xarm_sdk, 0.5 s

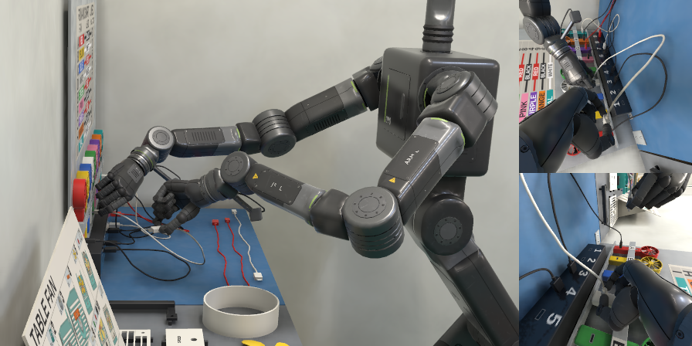R 721 -60 103, 77 6 -64, -7 100 1, 2, tips 19 35 106, 18 59 108, 7 45 62, -10 43 56, -22 42 51. L 592 114 120, 72 26 -64, -34 94 0, 6, tips 17 -32 107, 20 -60 107, 6 -46 63, -10 -43 55, -22 -42 50. Base. Camera 610 1598 601, -15 -96 -23, -99 14 6
right.set_servo_cartesian([720.7, -60.2, 102.9, 178.7, 50.2, -177.0])
right.set_gripper_position(17)
right.move_thumb(19.0, 35.3, 105.7)
right.move_index(18.2, 59.1, 107.6)
right.move_middle(6.6, 45.4, 62.3)
right.move_ring(-9.9, 43.4, 56.0)
right.move_little(-21.7, 42.3, 50.9)
left.set_servo_cartesian([591.5, 114.3, 119.9, -179.6, 50.0, -159.9])
left.set_gripper_position(49)
left.move_thumb(17.4, -32.1, 106.6)
left.move_index(19.5, -59.6, 107.5)
left.move_middle(6.1, -45.6, 62.6)
left.move_ring(-10.5, -43.1, 55.2)
left.move_little(-21.9, -41.8, 50.4)
base.move(0.0, 0.0, 0.0)

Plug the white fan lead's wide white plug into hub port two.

right.set_servo_cartesian([727.5, -60.6, 103.0, 185.0, 49.8, -174.4])
right.set_gripper_position(4)
right.move_thumb(20.9, 56.7, 92.1)
right.move_index(23.2, 39.4, 94.2)
right.move_middle(6.6, 44.6, 61.8)
right.move_ring(-10.2, 43.6, 55.7)
right.move_little(-21.8, 42.2, 50.6)
left.set_servo_cartesian([591.8, 114.0, 119.7, -179.6, 50.0, -160.0])
left.set_gripper_position(0)
left.move_thumb(17.9, -40.2, 102.0)
left.move_index(20.8, -48.6, 100.1)
left.move_middle(6.1, -45.6, 62.7)
left.move_ring(-10.7, -43.0, 54.5)
left.move_little(-21.9, -42.4, 50.0)
base.move(0.2, 0.0, 0.0)
